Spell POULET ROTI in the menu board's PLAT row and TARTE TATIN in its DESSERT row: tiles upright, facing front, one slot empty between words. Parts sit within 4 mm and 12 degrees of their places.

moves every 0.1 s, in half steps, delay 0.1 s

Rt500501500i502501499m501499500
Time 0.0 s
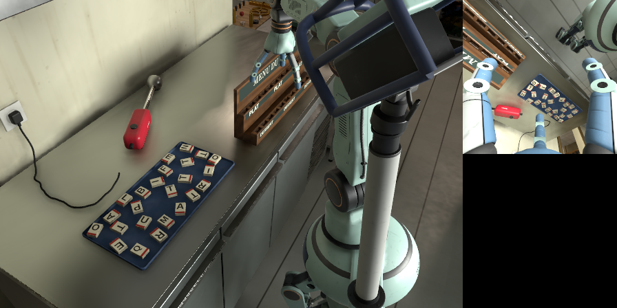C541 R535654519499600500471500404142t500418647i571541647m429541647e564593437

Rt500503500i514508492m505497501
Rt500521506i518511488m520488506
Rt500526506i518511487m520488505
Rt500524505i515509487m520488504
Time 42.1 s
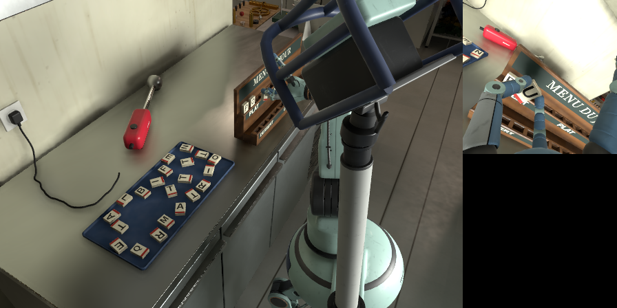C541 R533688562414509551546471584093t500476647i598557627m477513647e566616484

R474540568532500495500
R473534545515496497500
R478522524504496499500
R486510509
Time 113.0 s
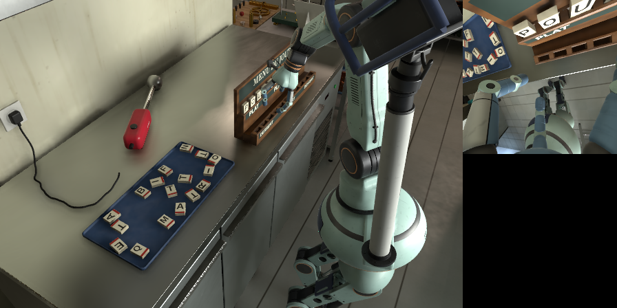C541 R532697539469595495594531515101t500469647i598557627m472516647e578594473

R408510422506510477500
R401518431509512481500
R395528442512514484500
R387540457517520490500
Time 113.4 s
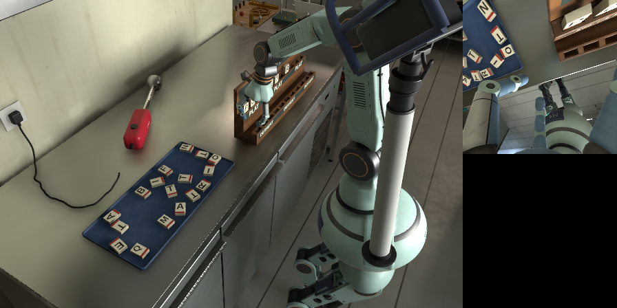C541 R511701524485599504599515508101t500469647i598557627m472516647e574594471

R384554470517524496500
R386568487509516498500
R395580502501502496500
R419580512497496495500
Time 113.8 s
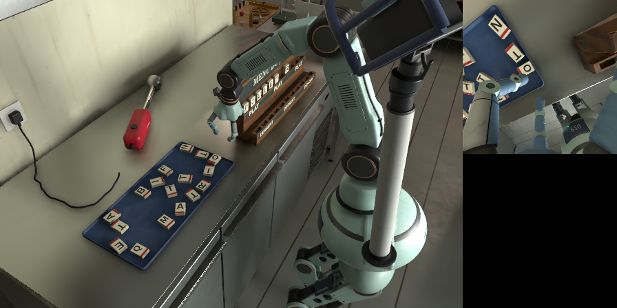C541 R487715521491599513600510499101t500469647i598557627m472516647e554603478

R443574513495498497500
R471556511497500497500
R488536507499500498500
R497518503
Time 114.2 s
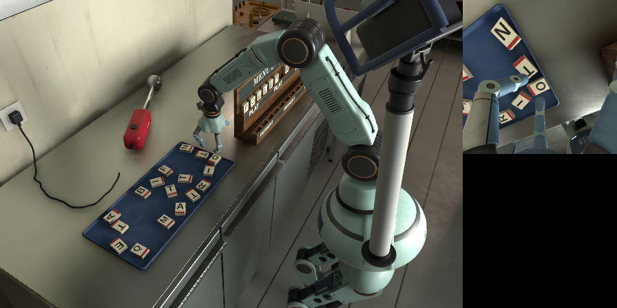C541 R479727523494599511600506500101t500469647i598557627m472516647e543612484

hold
hold
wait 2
R500502500
hold
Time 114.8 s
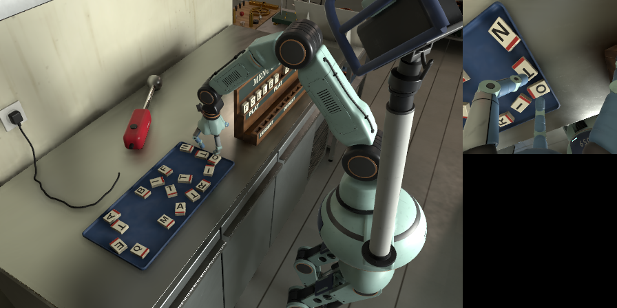C541 R479728523494599511600506500101t500469647i598557627m472516647e542612484

R500500500
hold
hold
R498510500498500500500
R496520499
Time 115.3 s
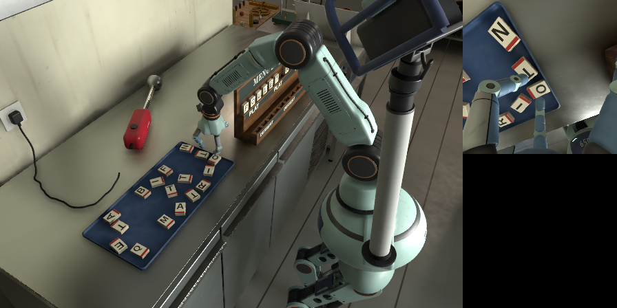C541 R479729523494599510600506500101t500469647i598557627m472516647e542612484

R496524499
R498522500
R498518500
R500512498
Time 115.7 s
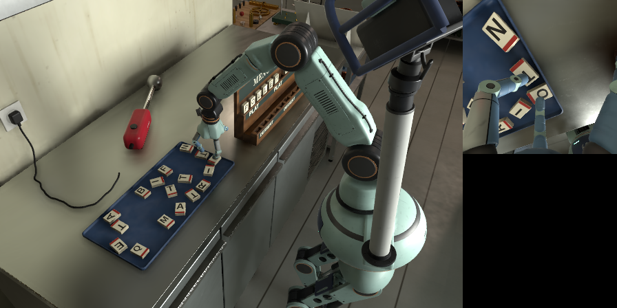C541 R478733523494599510600506500101t500469647i598557627m472516647e539615485

R503506495
R507502489
R510500486m499500501
R510498486m497501501
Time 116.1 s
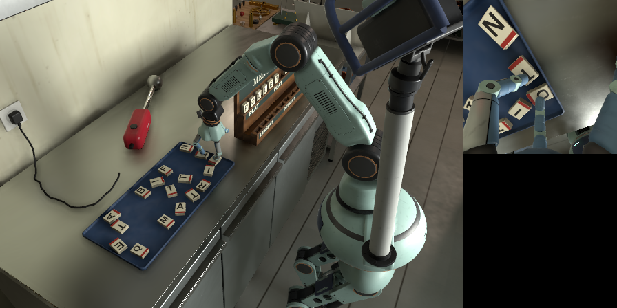C541 R479734521494599510600506500100t500469647i598557627m473516646e540614484

R512488493498500500500m496501501
R516478500495500497500m498501500
R522478503489500493500m501500500
R526484502486500490500
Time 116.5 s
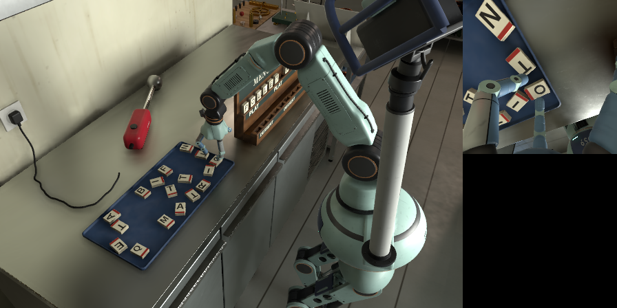C541 R483730520496600506600504500102t500469647i598557627m471517647e543612484

R522492501488500491500
R516496502
hold
R504500501498500500500
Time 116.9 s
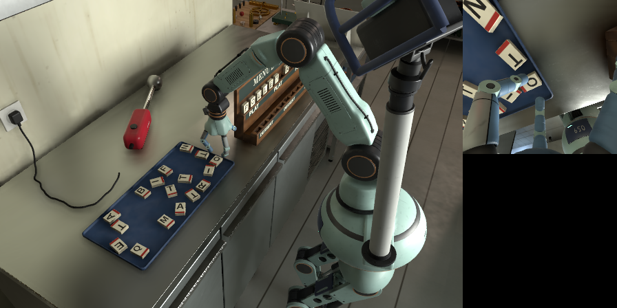C541 R487729520500600500600500500101t500470647i598557627m472516647e544611485

hold
hold
hold
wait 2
R500502500
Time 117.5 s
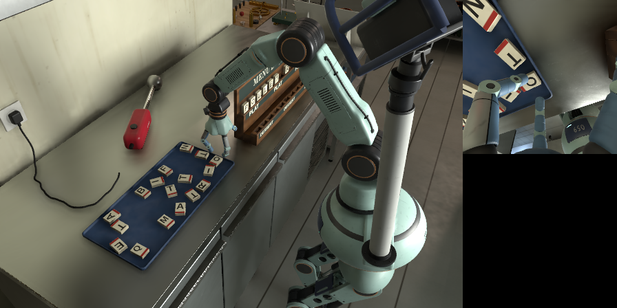C541 R487729520500600499600500500101t500469647i598557627m472516647e544612486

R500508502
R499516504502502500500
R497524503502504500500
R500528502
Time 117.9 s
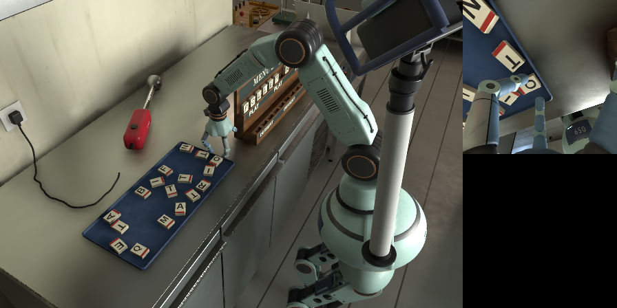C541 R487733521500600500600500498101t500469647i598557627m472516647e542613486

R500526502
R500518500
R500512500
hold
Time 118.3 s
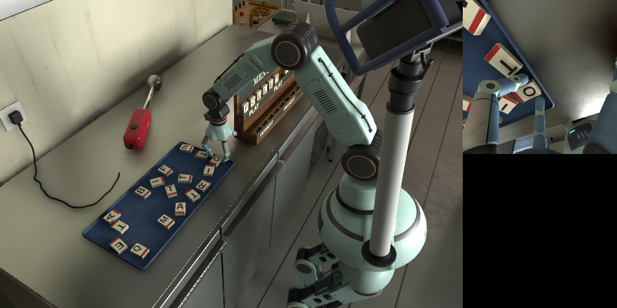C541 R487737521500600500600500498101t500469647i598557627m472516647e540615488

hold
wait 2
Rt500506500m506496500
hold
hold
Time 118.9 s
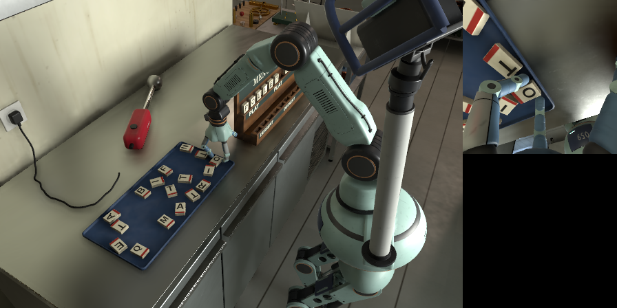C541 R487737521500600500600500498095t500474647i598557627m476514647e540615488

Rm503498499
Rt500503499m505497499
Rt500505498m506496498
Rt500507497m507495497
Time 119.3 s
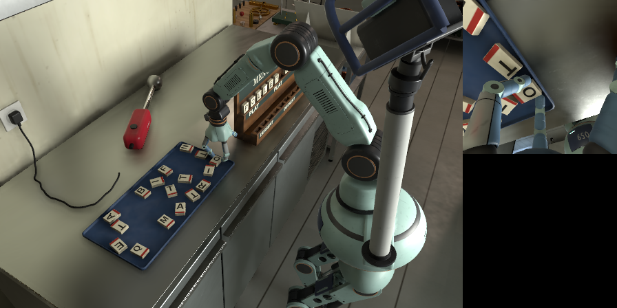C541 R487737521500600500600500498093t500475647i598557627m478514647e540615488

Rt500508497m507494497
Rm507492496
Rt500507498m506490496
hold
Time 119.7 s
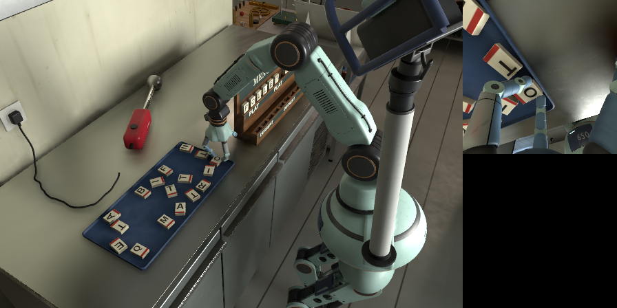C541 R487737521500600500600500498092t500476646i598557627m479514647e540615488

hold
R500486498501500502500
R502470499503500505500
R508442494504500507500
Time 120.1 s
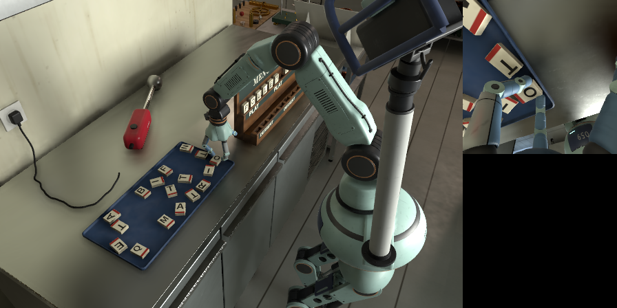C541 R487734521498600501600502498092t500476646i598557627m479514647e542613486

R517420490504498509500
R533398483499486514500
R548386481493470519500
R567386487490462524500
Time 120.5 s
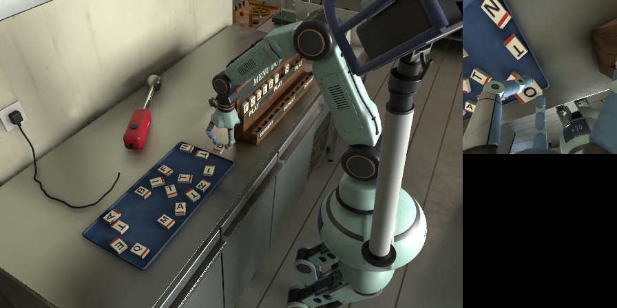C541 R493713517487599500599513509092t500476646i598557627m479514647e559601478

R579396498489460528500
R585412522492462533500
R586428545497466538500
R581446565503474540500
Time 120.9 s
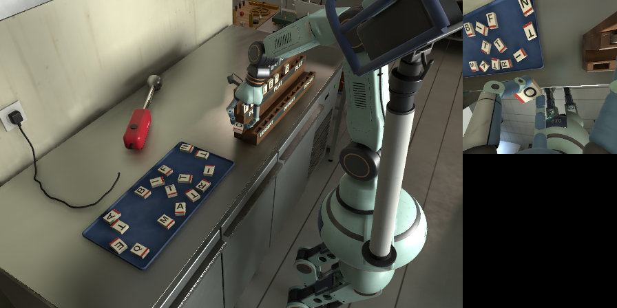C541 R508695520468594490589534532092t500476646i598557627m479514647e576594470

R578458578509482541500
R574470588517488539500
R571476597526490539500
R573478606532494537500
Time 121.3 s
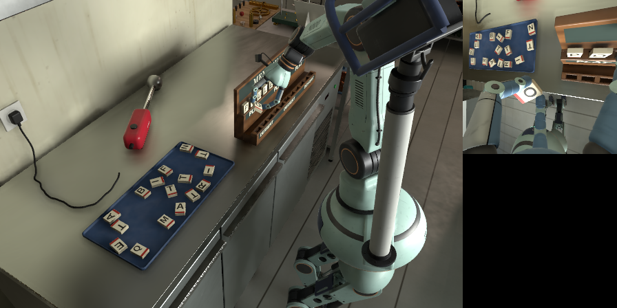C541 R526685540439579495567556548092t500476646i598557627m479514647e581593470

R574482610537496536500
R574486612542498531500
R573488614547498528500
R573488614550500524500
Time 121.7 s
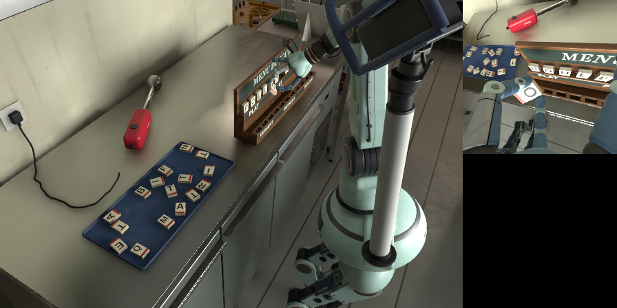C541 R541681564422560514553553567092t500476646i598557627m479514647e583595484

R572492614553502521500
R571494616556502515500
R571498616559502512500
R568502613560504508500
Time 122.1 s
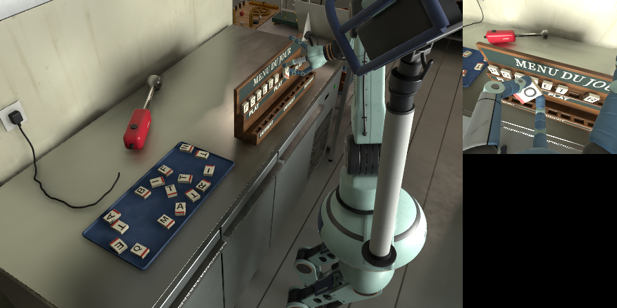C541 R557679590415540535548529583092t500476646i598557626m479514647e591602502

R565506614561504504500
R560512617564506501500
R553520615564506499500
R538532610567506495500
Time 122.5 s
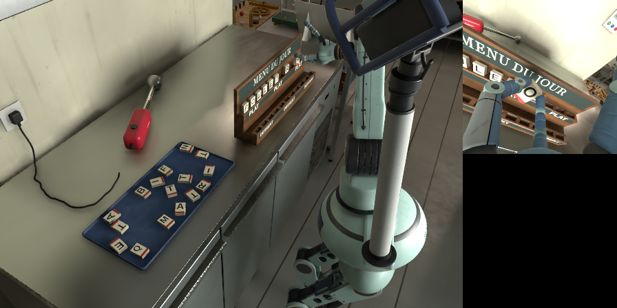C541 R571680615416518551550490586092t500476646i598557626m479514647e600614520

R519546603567506493500
R492556584553504494500
R474560564534500496500
R470546538515496497500
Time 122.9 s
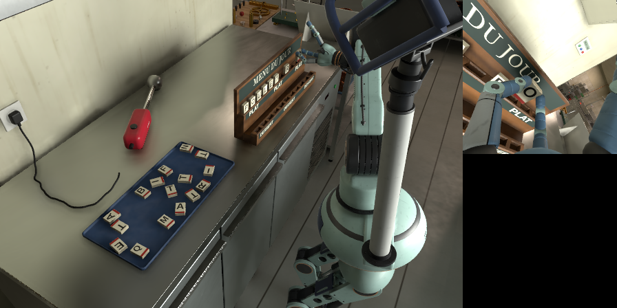C541 R572690634418500557551456574092t500476646i598557627m479514647e603633537

R475528519504496499500
R484514506
R491506502
hold
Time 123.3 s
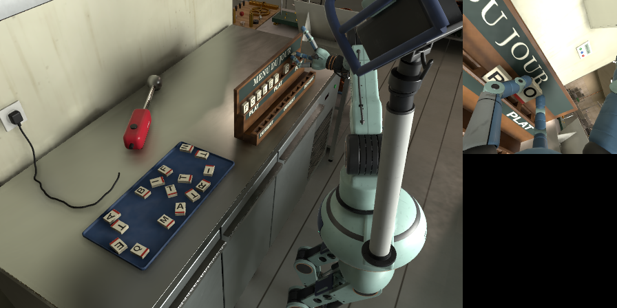C541 R569694637417499555549454574092t500476646i598557627m479514647e602638540

hold
R498502500
hold
hold
hold
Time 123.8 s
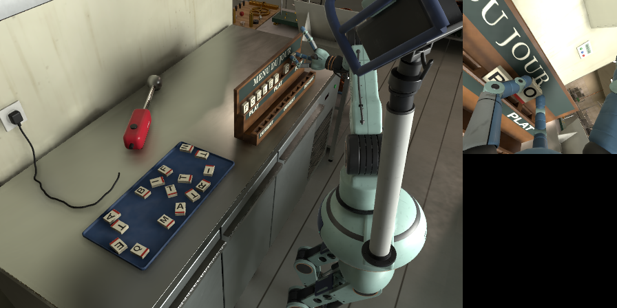C541 R569694637417499555549454574092t500476646i598557627m479514647e602638540

R498502500
R498504501502498500500
R497510503
R497516503504498499500
R498520501
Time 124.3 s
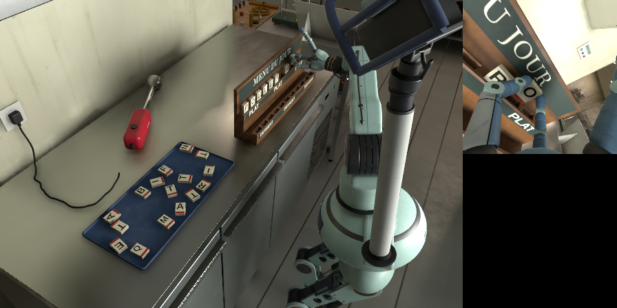C541 R568696637416499554548453574092t500476646i598557627m479514647e602640541

R498520500
R498520500
R500520500
R500514500
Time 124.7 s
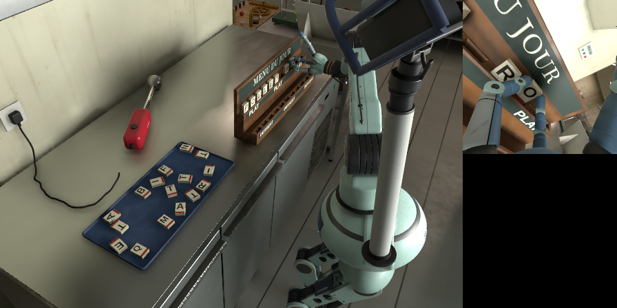C541 R568701637416498554548452574092t500476646i598557627m479514647e602643543

R500508500
hold
hold
hold
Rt500495501m488507500
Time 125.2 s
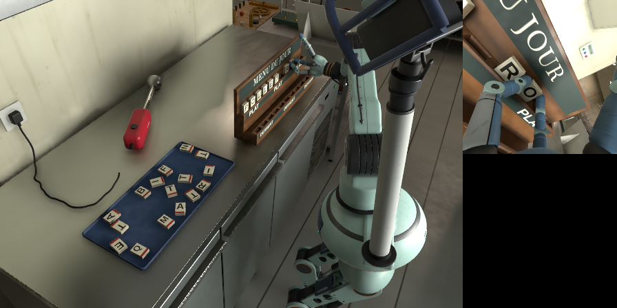C541 R568702637416498554548452574092t500476646i598557627m479514647e602644543

Rt500493501m489506499
Rt500491501m490506499
Rt500498500m493504500
Rt500503500m499500501
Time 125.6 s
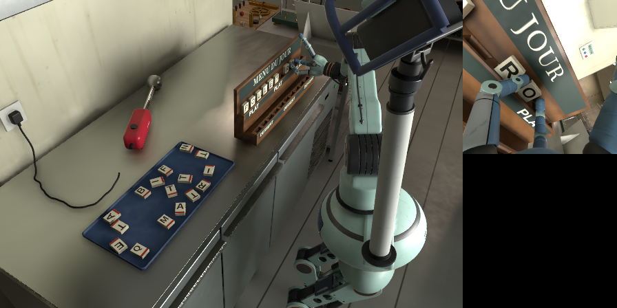C541 R568702637416498554548452574104t500469647i598557627m469519646e602644543

Rm502499501
Rm503498500
hold
hold
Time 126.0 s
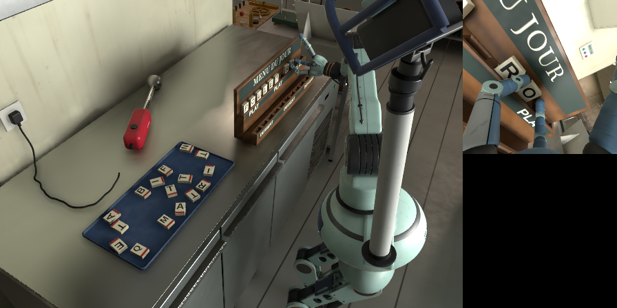C541 R568702637416498554548452574101t500473647i598557627m469519647e602644543

R504500491498500501500m500499500
R507500479492500500500
R506496456480498499500
R504494431467494498500
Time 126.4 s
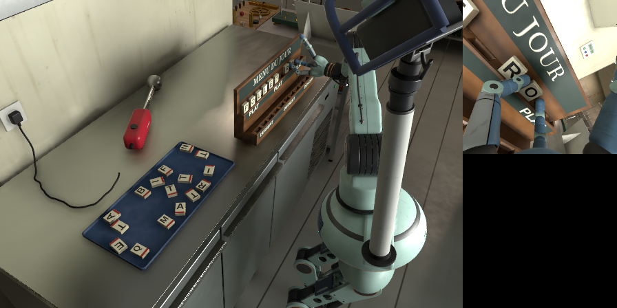C541 R569702634416501554548456576101t500473647i598557627m469518646e603639540

R497490403456490496500
R487488384450486494500
R476484375448486492500
R469480373451484488500
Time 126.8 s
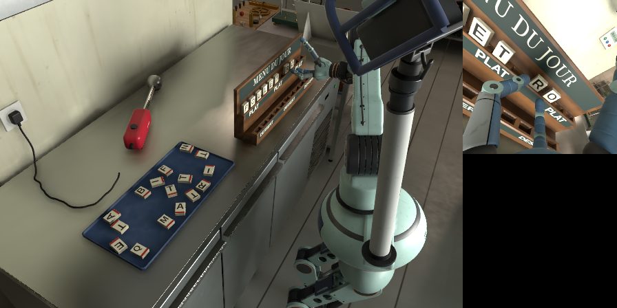C541 R567700612413519545542482589101t500473647i598557627m469518646e600622528

R458478375456482485500
R450476375459478484500
R442476379463476481500
R433476383467474476500
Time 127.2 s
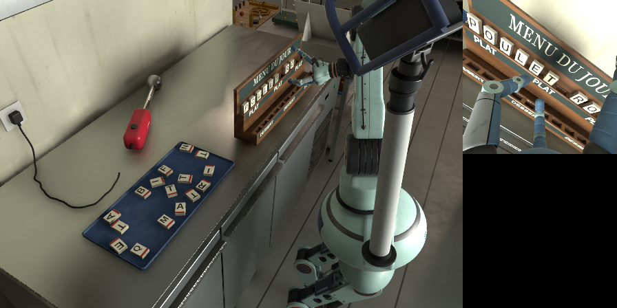C541 R559697588412538528532505595101t500473647i598557627m469518646e595610515

R424476389472470471500
R416478394477466468500
R411482399481464467500
R408486404488462466500
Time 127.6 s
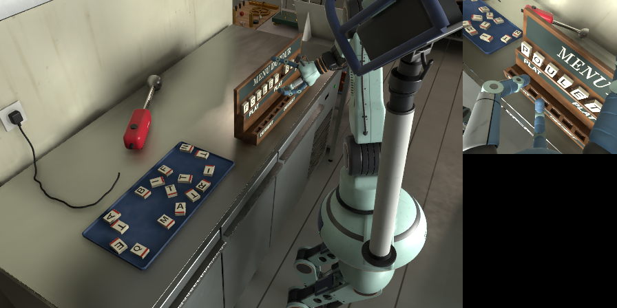C541 R542692561420561497513521597101t500473647i598557627m469518646e582599494

R404490411494460466500
R401496417498462467500
R398502420500462467500
R397506424503462470500
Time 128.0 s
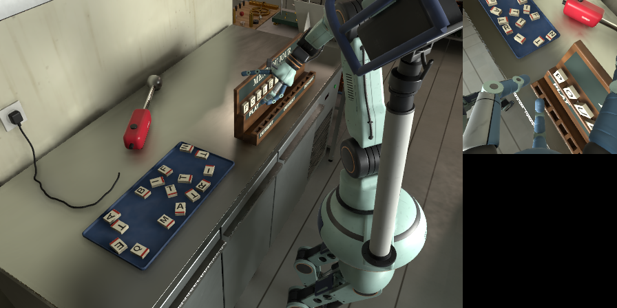C541 R521692541443578475492525597101t500473647i598557627m469518646e575597485

R396512428507464473500
R395518430510466476500
R395526430511470478500
R393534431513472479500
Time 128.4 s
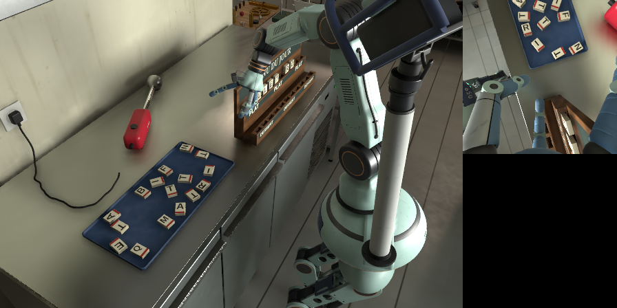C541 R500695525468589468472523593101t500473647i598557627m469518646e564600484

R391542431515474481500
R393546431516478483500
R395554432518480486500
R395562432519482488500
